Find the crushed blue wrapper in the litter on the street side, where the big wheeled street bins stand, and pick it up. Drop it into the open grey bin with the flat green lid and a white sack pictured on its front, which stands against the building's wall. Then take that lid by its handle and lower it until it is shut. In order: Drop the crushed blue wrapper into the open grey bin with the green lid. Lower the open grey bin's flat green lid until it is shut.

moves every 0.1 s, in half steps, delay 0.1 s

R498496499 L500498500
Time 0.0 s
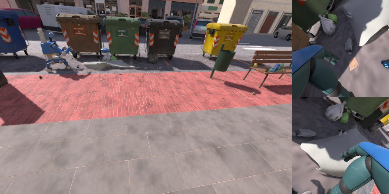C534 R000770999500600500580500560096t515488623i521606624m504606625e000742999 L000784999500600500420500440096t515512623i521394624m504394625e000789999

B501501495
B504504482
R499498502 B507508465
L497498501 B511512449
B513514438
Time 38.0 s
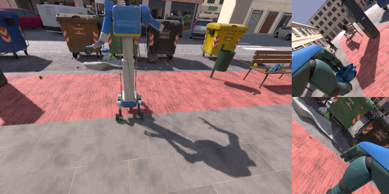C534 R483561830500600500486500599096t515488623i521606624m504606625e557534764 L295626705458591493590542513033t515478624i521430625m504431625e383561647

B449465517
B447464517
B445463518
B442461519
B441460520
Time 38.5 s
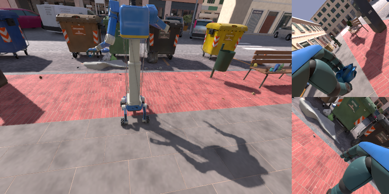C534 R497561808500600500480500598096t515488623i521606624m504606625e575534746 L318626671459591491589542519033t515478624i521430625m504431625e408561618

B439459520
B438458521
B437457521
B435456521
B435456521
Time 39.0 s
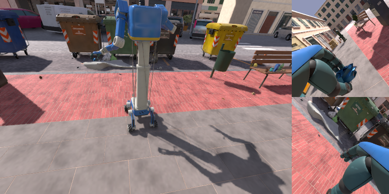C534 R513561785500600500473500596096t515488623i521606624m504606625e593534731 L344626636459591488587542524033t515478624i521430625m504431625e434561593

B434456522
B435456522
B435456522
B435455522
B436456521
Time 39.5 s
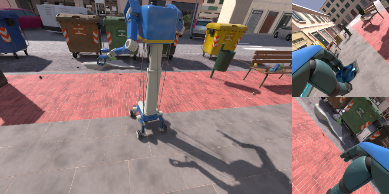C534 R536561757500600500465500594096t515488623i521606624m504606625e622534709 L380626595460591485585542532033t515478624i521430625m504431625e477561557

B435456521
B438458521
B438458521
B440460520
B441461519
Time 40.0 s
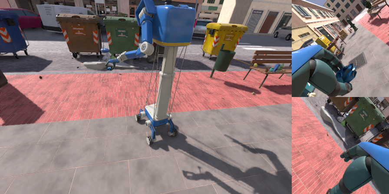C534 R556561737500600500458500591096t515488623i521606624m504606625e642534697 L411625564461591482582543538033t515478624i521430625m504431625e507561536

B443462519
B446463518
B448465517
B451467516
B453469515
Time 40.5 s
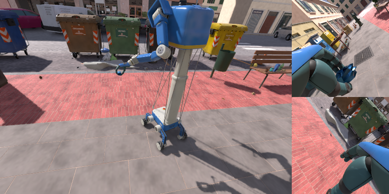C534 R578561718500600500452500588096t515488623i521606624m504606625e670534682 L446625535463590479579543543033t515478624i521430625m504431625e547561511

B456470515
B459472514
B463475512
B466478511
B469480510
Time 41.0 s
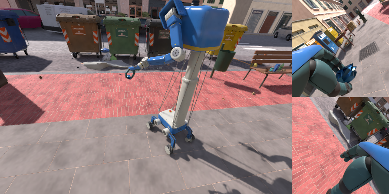C534 R594561706500600500448500585096t515488623i521606624m504606625e687534674 L471625517464590478577543547033t515478624i521430625m504431625e573561498

B473482509
B477484508
B480487507
B484490505
B488492504
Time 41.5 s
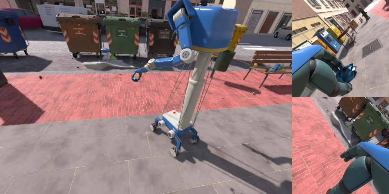C534 R603561699500600500446500584096t515488623i521606624m504606625e696534670 L485625507464590477576543549033t515478624i521430625m504431625e587561491

B493495502
hold
B498500501
B495500502
B490499503
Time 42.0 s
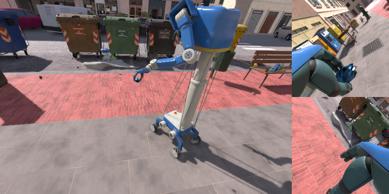C534 R603561698500600499445500584096t515488623i521606624m504606625e698534669 L487626505465590476576543550033t515478624i521430625m504431625e590561489

B486499504
B481499505
L507496492502500501500 B476499506
L505496496 B472499507
B468499509
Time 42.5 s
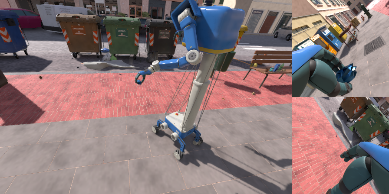C534 R607561689500600500443500583096t515488623i521606624m504606625e702534662 L494626494465591476575542551033t515478624i521430625m504431625e598561480

B464499510
B459498511
B456498512
B452498513
B449498514
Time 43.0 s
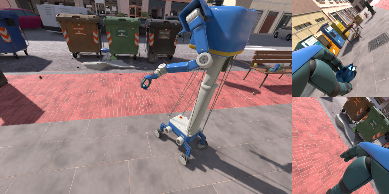C534 R613561673500600500441500580096t515488623i521606624m504606625e709534651 L508626474466591475573542554033t515478624i521430625m504431625e610561466

B446497515
B442497516
B439497517
B436497517
B433496518
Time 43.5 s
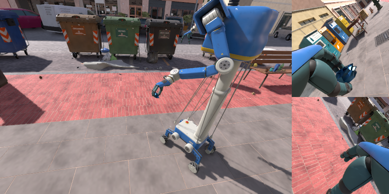C534 R626561645500600500436500576096t515488623i521606624m504606625e723534628 L533626440468591473569542558033t515478624i521430625m504431625e638561436

B431496519
B429496520
B427496520
B425496521
B424496521
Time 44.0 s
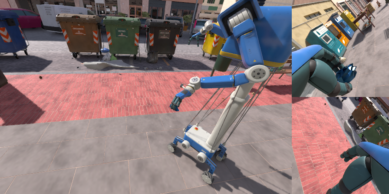C534 R640561618500600500431500572096t515488623i521606624m504606625e737534610 L561626407469591471565542563033t515478624i521430625m504431625e662561413

B422496521
B422496521
B421496522
B420496522
B421496522
